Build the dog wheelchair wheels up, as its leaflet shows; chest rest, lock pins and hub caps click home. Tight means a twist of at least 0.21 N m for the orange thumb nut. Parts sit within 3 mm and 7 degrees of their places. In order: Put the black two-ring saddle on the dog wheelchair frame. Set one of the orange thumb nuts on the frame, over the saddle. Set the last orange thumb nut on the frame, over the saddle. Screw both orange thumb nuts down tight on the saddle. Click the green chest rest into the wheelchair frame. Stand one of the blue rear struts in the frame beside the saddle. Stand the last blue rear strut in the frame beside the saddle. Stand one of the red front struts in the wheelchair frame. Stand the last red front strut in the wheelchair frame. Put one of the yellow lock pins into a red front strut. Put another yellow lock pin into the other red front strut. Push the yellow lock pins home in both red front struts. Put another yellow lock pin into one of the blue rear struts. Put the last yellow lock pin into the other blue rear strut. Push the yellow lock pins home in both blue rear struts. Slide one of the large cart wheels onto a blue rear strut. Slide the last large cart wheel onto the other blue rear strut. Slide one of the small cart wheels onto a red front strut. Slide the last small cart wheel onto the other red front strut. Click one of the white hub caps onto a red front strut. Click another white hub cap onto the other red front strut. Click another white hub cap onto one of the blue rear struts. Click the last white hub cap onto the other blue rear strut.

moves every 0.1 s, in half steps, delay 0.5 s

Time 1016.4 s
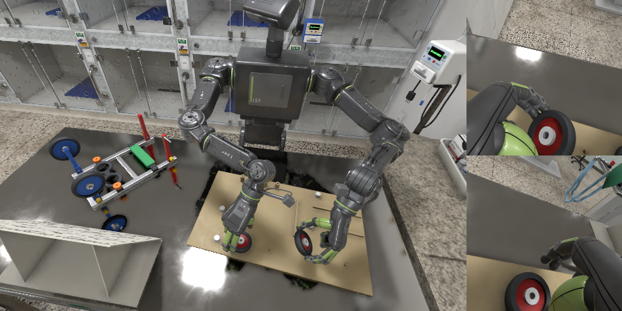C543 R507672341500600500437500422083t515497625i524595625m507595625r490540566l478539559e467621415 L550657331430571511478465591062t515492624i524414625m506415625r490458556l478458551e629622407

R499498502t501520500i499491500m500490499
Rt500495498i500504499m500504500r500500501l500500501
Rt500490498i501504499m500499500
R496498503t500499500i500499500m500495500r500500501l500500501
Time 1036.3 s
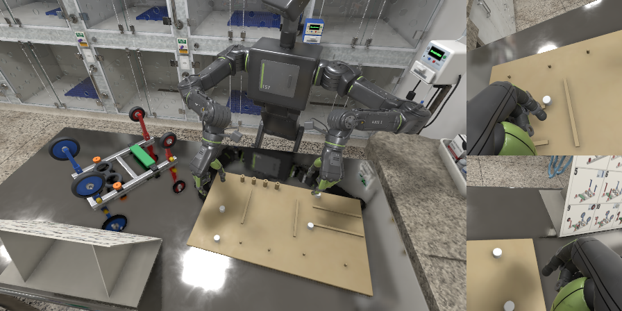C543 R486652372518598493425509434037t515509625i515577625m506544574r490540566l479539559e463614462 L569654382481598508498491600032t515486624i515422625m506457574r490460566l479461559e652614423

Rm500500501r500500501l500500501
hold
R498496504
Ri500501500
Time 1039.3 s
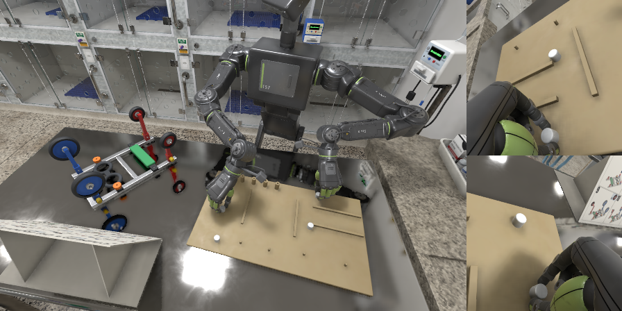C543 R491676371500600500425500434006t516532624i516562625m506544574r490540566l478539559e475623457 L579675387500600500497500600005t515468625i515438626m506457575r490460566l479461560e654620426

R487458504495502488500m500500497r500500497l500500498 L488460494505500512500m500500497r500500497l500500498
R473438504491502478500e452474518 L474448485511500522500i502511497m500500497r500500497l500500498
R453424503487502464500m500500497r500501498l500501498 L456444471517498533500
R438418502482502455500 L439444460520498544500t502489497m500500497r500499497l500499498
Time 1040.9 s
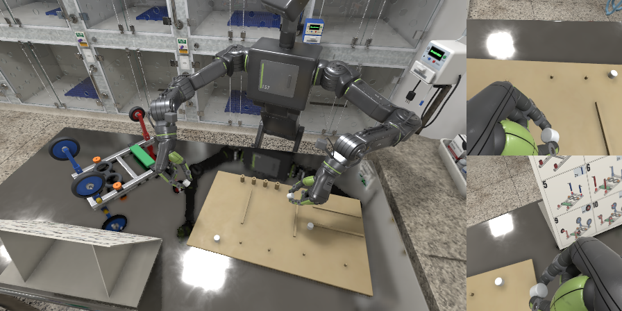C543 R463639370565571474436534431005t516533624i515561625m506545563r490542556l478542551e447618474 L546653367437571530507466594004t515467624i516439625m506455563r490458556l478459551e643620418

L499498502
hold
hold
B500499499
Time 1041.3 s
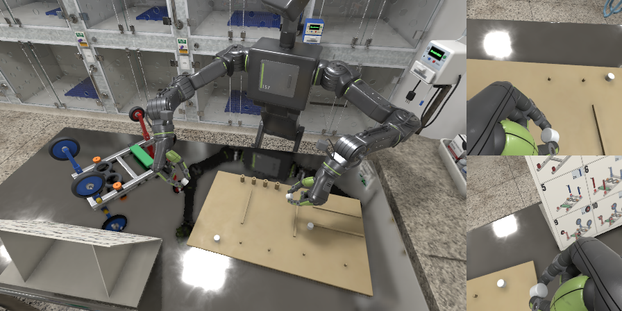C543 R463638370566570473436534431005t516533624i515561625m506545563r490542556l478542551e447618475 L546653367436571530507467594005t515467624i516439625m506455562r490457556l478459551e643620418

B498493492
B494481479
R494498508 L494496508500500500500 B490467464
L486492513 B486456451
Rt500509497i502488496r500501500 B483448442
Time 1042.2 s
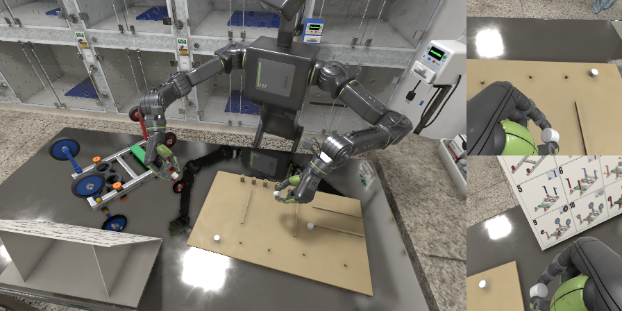C543 R444639384563571468430533437005t516533624i515561625m506545563r490542556l478542551e433619496 L527653374439571535514466593005t515467624i516439625m506455562r490457556l478459551e622620419

R506498496502500501500 Lt503489497i501510497 B488465460
B493477475
B498491490
hold
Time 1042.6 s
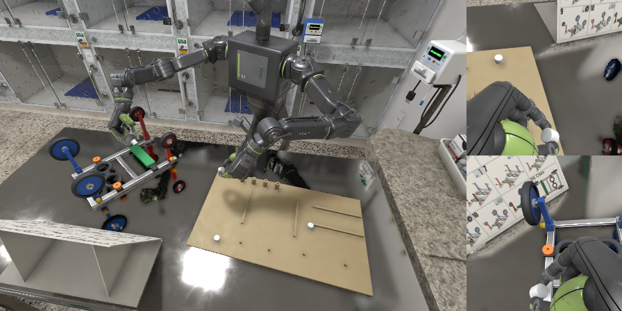C543 R401639427556570456420534451005t516533624i516561625m506545563r490543556l478542550e413619537 L481652402447571546532466589005t515467624i516439625m506455562r490457556l478459551e585620426

hold
hold
hold
hold
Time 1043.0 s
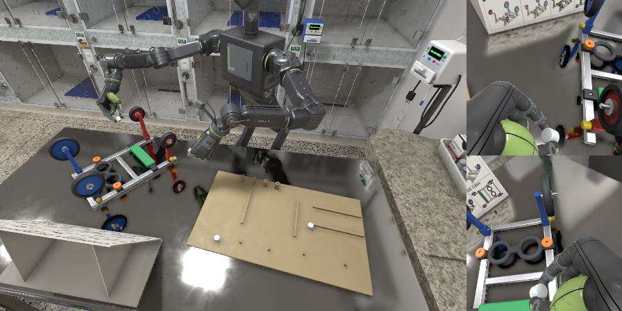C543 R382639454551570451415534460005t516532624i516561625m506545563r490543556l478542550e407618556 L458652421452571551541467585005t516467624i515439625m506455562r490457556l478459551e568620432

hold
hold
hold
Lt500489497
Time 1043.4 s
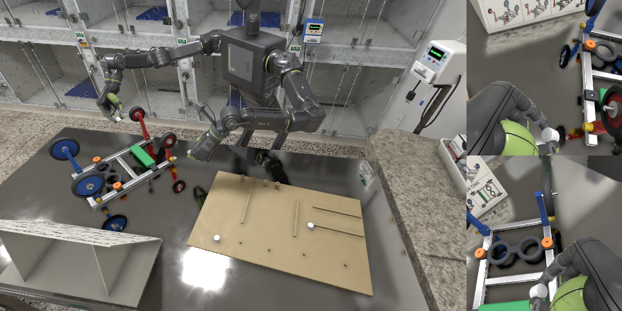C543 R384639452551571451415534460005t516532624i516561625m506545563r490543556l478542550e407618556 L460653419452571551541466585005t516467624i515439625m506455562r490457556l478459551e569620431

R502496505498500499500
R499490515494500495500 L497494501506500505500
R497484528487502486500 L492490498513500514500
R494484551477502475500 L485488495526498524500
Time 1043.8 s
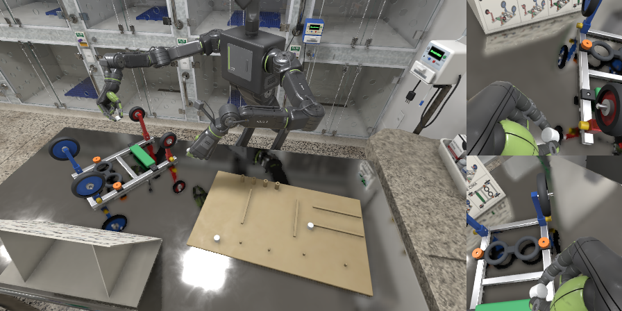C543 R383639453551571451415534460005t516532624i516561625m506545563r490543556l478542550e407618556 L460653419452571551541466585005t516467624i515439625m506455562r490457556l478459551e569620432

R492492572469502464500 L479488492536498532500
R493510588463502459500 L475490492540498536500
R498530591461502458500 L470490494541498539500
R508544581460502459500 L471492496541498539500
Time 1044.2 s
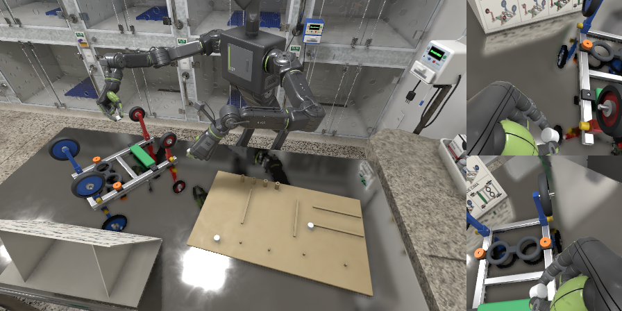C543 R383637455554565447416536458005t516532624i516561625m506545563r490543556l478542550e406620559 L459652419448566555542464583005t515467624i515439625m506455562r490457556l478459551e569621432

R518550561463502463500 L474494498537498537500
R521542533472502470500 L482498500528498528500
R520528514483500480500 L487498503520498519500
R514514503491500491500 L495498502511498510500
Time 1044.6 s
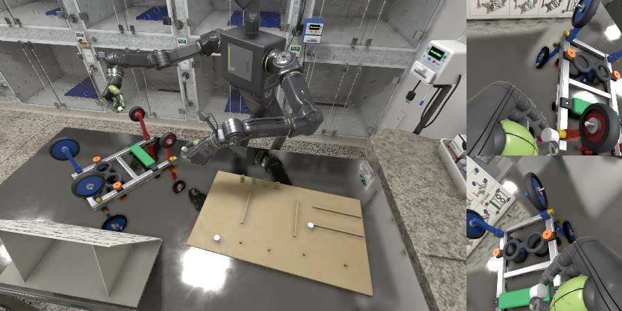C543 R383638471567532433428547449005t516532624i516561625m506545563r490543556l478542550e405635580 L452649417435532569552453571005t515467624i515439625m506455562r490457556l478459551e567629434

R506504501
L501496503
R502498501500498500500
hold
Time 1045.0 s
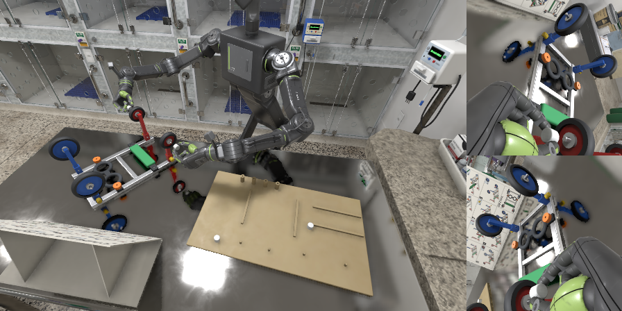C543 R387646480570502429437550440005t516532624i516561625m506545563r490543556l478542550e412649591 L447647417430502572562450561005t515467624i515439625m506455562r490457556l478459551e563639437

hold
hold
hold
hold
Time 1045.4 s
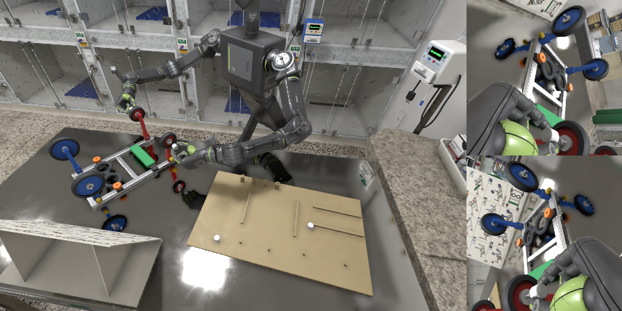C543 R387647480570500429438550439005t516532624i516561625m506545563r490543556l478542550e412650591 L447647417430500571562450561005t515467624i515439625m506455562r490457556l478459551e563640437

R504496502
hold
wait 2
R502498501 L501498503
R503498499498502499500 L500498504
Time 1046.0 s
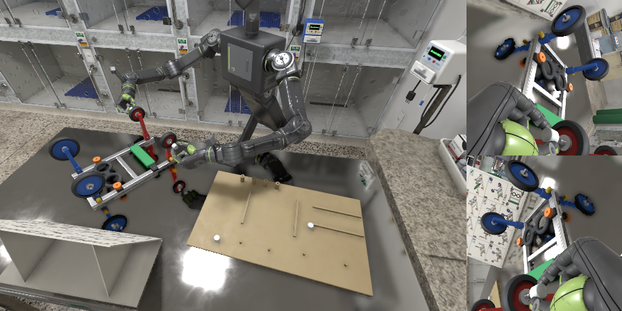C543 R387646480570500429438550439005t516532624i516561625m506545563r490543556l478542550e412650591 L447647417430500571562450561005t515467624i515439625m506455562r490457556l478459551e563640437

R506498496 L496498507502502501500
R509498496498502499500e499498502 L495498509
R509500496500504500500 L495498509
R507500495500504500500 L495498509501500503500
R509500496499504497500 L495498511
R510500494 L495498509
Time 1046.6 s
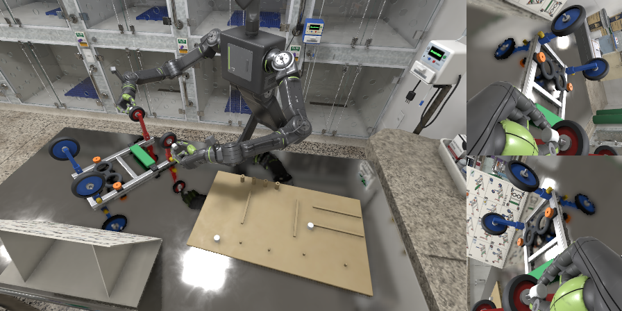C543 R388646479570499428438550439005t516532624i516561625m506545563r490543556l478542550e413650591 L446647418431499572563450560005t515467624i515439625m506455562r490457556l478459551e562640437

R510500494 L495496509
R510498494 L493496510
R507496495 L493498510
R507496495 L495498509
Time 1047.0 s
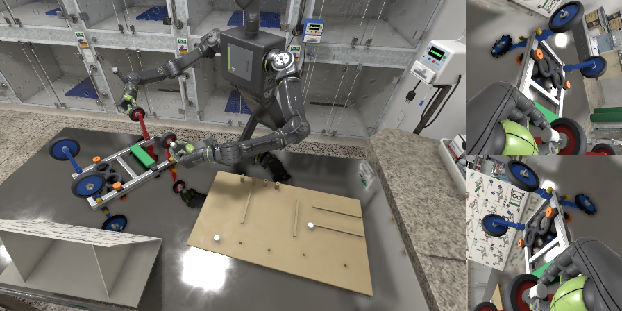C543 R389647477568498426437550441005t516532624i516561625m506545563r490543556l478542550e413650592 L445647420431498572563450559005t515467624i515439625m506455562r490457556l478459551e562641437

R510496494 L495496509
R510496494 L495496511
R507496495501500503500 L495496511499500497500e496490495
R507496495503500504500 L495494509e496488494
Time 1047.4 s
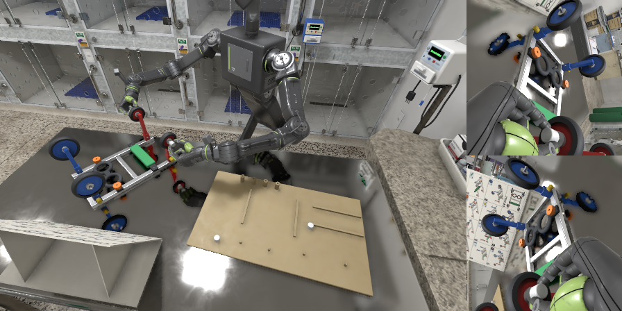C543 R391647476567498426437550441005t516532624i516561625m506545563r490543556l478542550e413650591 L443647421431498572563450559005t515467624i515439625m506455562r490457556l478459551e561641437

R509494496 L496494507498498499500
R506494496 L496496507498498499500
R505496498
L501498503498500499500
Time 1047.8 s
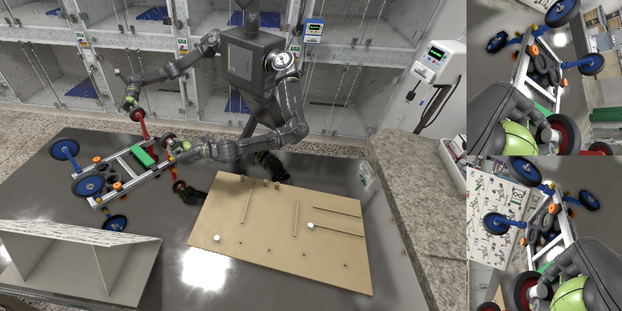C543 R392647474567499426436550441005t516532624i516561625m506545563r490543556l478542550e413650590 L442646423431499572563450560005t515467624i515439625m506455562r490457556l478459551e560640437

hold
hold
hold
Rt501516495i503483494l500500501 L501498503t501483494i503517494m500500501
